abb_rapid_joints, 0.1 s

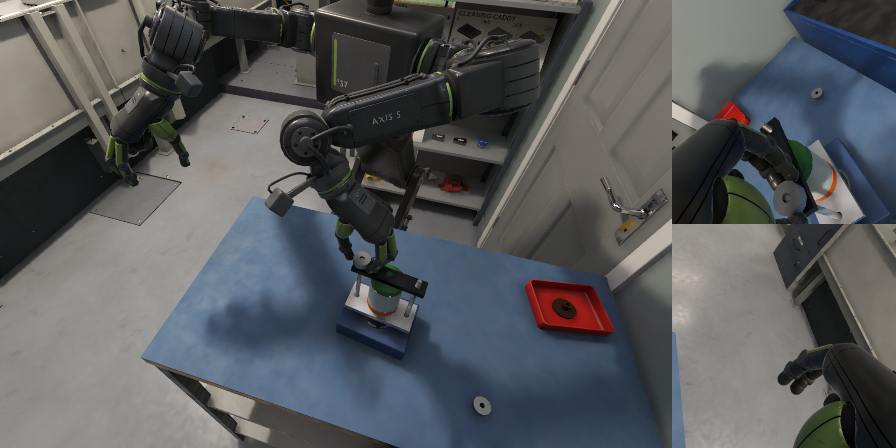R joints 105 19 -90 74 67 -91 76, 619 -104 269, -1 0 -100, 92 -40 -1, 75, tips 15 2 125, 24 92 126, 6 91 126, -10 40 66, -22 39 59. L joints 114 28 -119 79 91 -108 140, 532 279 202, -1 0 -100, 15 -99 -1, 25, tips 15 -26 124, 24 -66 125, 6 -67 126, -10 -40 66, -21 -39 59. Torso joints 459. Base. Camera 828 417 639, -57 -37 -74, -56 83 2
T_ROB_R: MoveAbsJ [105.4,19.0,-90.0,73.6,66.8,-91.0,76.0], vmax, fine, tool0;
T_ROB_R: g_MoveTo 74.8;
T_ROB_R: Set_thumb [14.5,1.6,124.5];
T_ROB_R: Set_index [23.7,91.6,125.7];
T_ROB_R: Set_middle [6.0,91.4,125.5];
T_ROB_R: Set_ring [-9.7,40.0,66.1];
T_ROB_R: Set_little [-21.6,39.4,59.1];
T_ROB_L: MoveAbsJ [114.5,28.4,-119.0,78.9,91.5,-108.3,139.6], vmax, fine, tool0;
T_ROB_L: g_MoveTo 25.5;
T_ROB_L: Set_thumb [15.1,-26.3,124.3];
T_ROB_L: Set_index [23.7,-66.5,125.4];
T_ROB_L: Set_middle [6.4,-67.0,125.6];
T_ROB_L: Set_ring [-9.7,-40.4,66.1];
T_ROB_L: Set_little [-21.2,-38.6,59.2];
Set_torso [458.7];
Set_base [0.0,0.0,0.0];

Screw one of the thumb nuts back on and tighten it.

T_ROB_R: MoveAbsJ [105.5,18.9,-90.0,73.6,66.8,-91.1,76.0], vmax, fine, tool0;
T_ROB_R: g_MoveTo 74.7;
T_ROB_R: Set_thumb [14.6,1.7,124.5];
T_ROB_R: Set_index [23.7,91.8,125.6];
T_ROB_R: Set_middle [6.0,91.9,125.5];
T_ROB_R: Set_ring [-9.7,40.0,66.2];
T_ROB_R: Set_little [-21.4,39.4,59.1];
T_ROB_L: MoveAbsJ [118.1,33.6,-120.4,90.3,84.1,-100.0,126.4], vmax, fine, tool0;
T_ROB_L: g_MoveTo 7.1;
T_ROB_L: Set_thumb [18.1,-54.2,113.7];
T_ROB_L: Set_index [22.2,-53.0,120.9];
T_ROB_L: Set_middle [5.4,-53.4,119.5];
T_ROB_L: Set_ring [-9.7,-40.4,63.6];
T_ROB_L: Set_little [-20.7,-39.1,57.2];
